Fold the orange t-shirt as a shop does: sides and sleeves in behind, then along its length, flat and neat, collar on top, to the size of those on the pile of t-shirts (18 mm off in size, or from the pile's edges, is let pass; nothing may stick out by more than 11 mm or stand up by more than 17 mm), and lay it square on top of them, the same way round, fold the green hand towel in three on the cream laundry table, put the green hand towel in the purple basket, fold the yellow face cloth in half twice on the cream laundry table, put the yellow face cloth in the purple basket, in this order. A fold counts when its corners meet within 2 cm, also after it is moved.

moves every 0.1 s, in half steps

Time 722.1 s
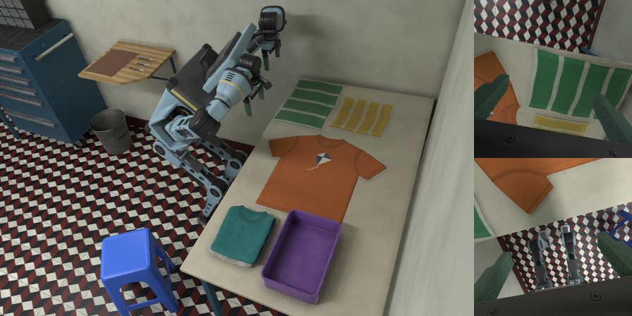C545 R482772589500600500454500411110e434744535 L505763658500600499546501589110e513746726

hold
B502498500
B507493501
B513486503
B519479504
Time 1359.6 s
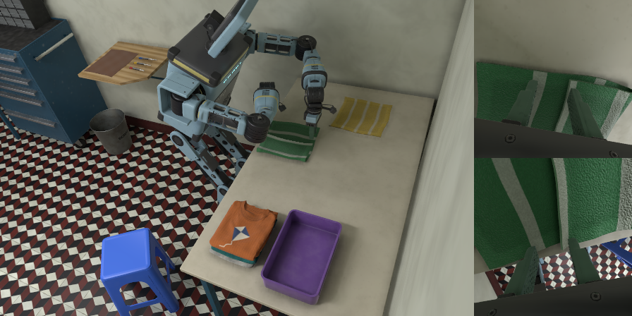C545 R491832617494599486462484409040e482768549 L544831596494599485462484409040e546762679

R487530472 L470530454
R491524479 L481524471
R491514485 L489514482
R491506485 L494508489
R493502485 L494502491
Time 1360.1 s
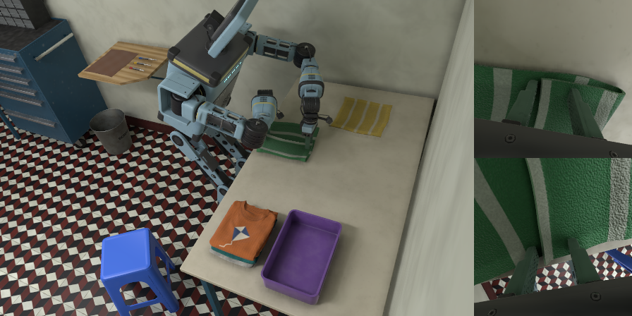C545 R489837612494599484462483409040e479770544 L539837588493598484462483409040e544766672

R493502483 L497500492
R493502483 L497500492
R493502483 L496500490
R493500483 L496500490
R493500483 L497500492
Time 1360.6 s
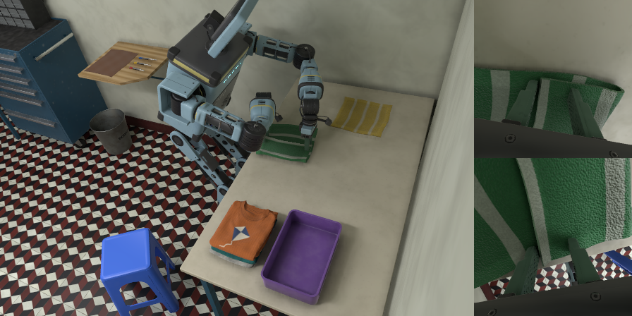C545 R487837607494599484462483409040e477770540 L538837586493598484462483409040e543766669

hold
R499502496 L500500498
hold
hold
R500502500506500499500 L500502500506500497500
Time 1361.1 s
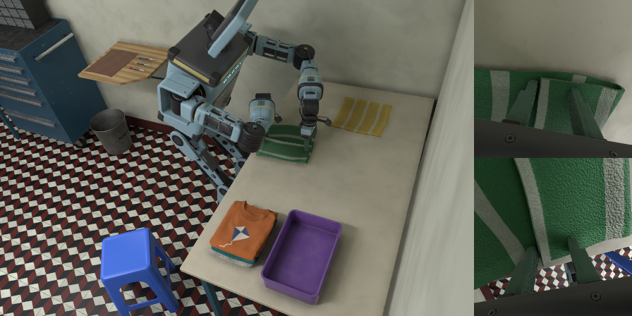C545 R486837606494599485463484409040e476770539 L538837585493599484462483409040e543766669

R500504500512500496504 L500504500511500494500
R500504500510500496500 L500502500510500496500
R502502502504500497508
R503502506502500500500
R503502508502500500506 L500502502500500500503
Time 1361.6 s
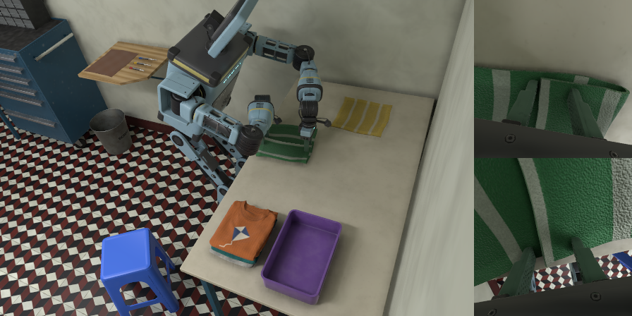C545 R487838606496600491462490408054e474770536 L538837585496599490462489408041e542765666

R503502506
R503502508502500498506 L500500502502500500500
R503502508
R501502508502500500506
R503502508 L500500502
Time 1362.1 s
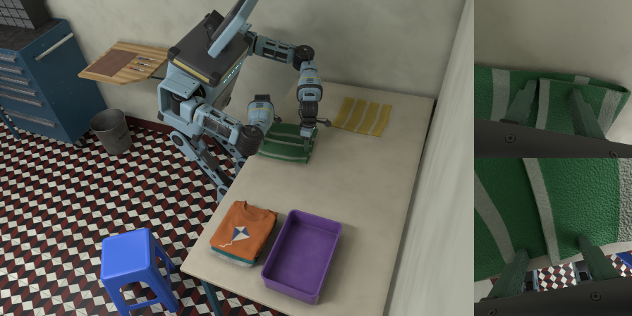C545 R487838608497600493462492408066e474771536 L538837586496599490462490408043e542765665

R503502508502500500505 L500500502500500498504
R503502508 L502500502
R503502506
hold
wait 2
L500502500
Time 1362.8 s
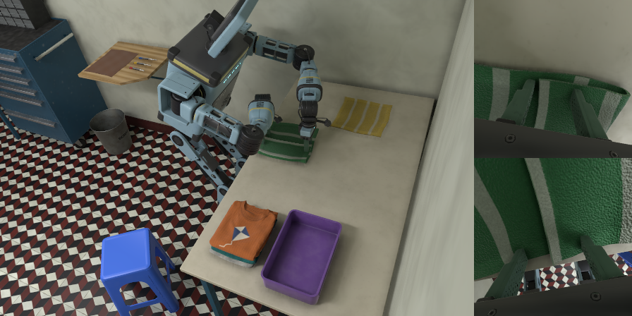C545 R488838609497600494462493408070e475771537 L538837586497599490462490408047e542765666

R500502502500500500505 L500504500502500500504
L500502502
R501502504500500500504 L501500504502500500504
R503502506 L501500506
R503502506500500500500 L503502506
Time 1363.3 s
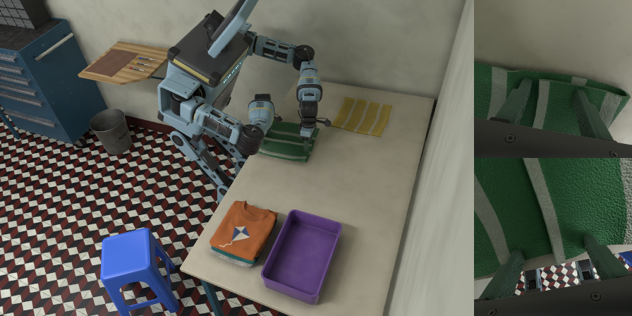C545 R488838610497600494462494408079e475771537 L539837586497600492462491408055e542765666

hold
R500500500 L500500500
R500494500 L500492500
R500486502500500500493 L500486502
R503482508 L503482508
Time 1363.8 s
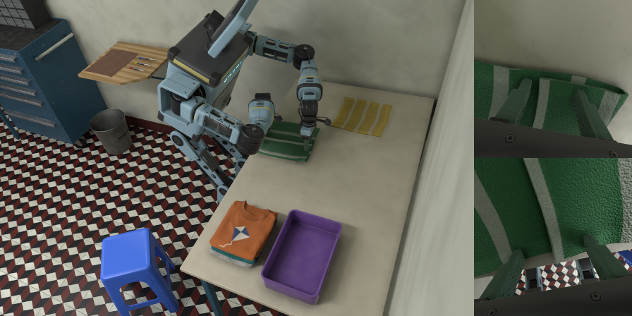C545 R488836610498600495462494408072e475771538 L539836587497600492462491408055e542764666

R504482513500500500487 L507480515502500500500
R508478523 L510476525
R511476531498500500492 L513476532502500500496
R515482540 L519480541
R516488546500500500495 L522488547502500500495
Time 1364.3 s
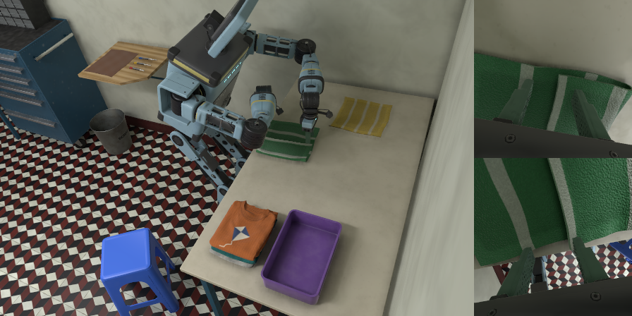C545 R491831617497600494462493408051e479769544 L542830594497600493462493408051e545761674

R516494550502500500500 L523494553502500500500
R519496552502500500495 L523496555502500500494
R519498554 L523496555502500500500
R519498554502500500497 L523498555502500500497e506488548
R518504548502498498500 L520504549
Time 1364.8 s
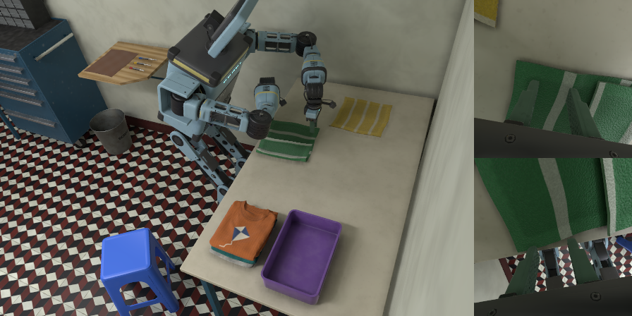C545 R495830632497600495462494408038e484769558 L548829609498600495462494408037e547759687

R517508542 L519510540502498500500
R513512532 L513514530
R510512523 L508510521
R506508511 L504506512
R501502504500500500497
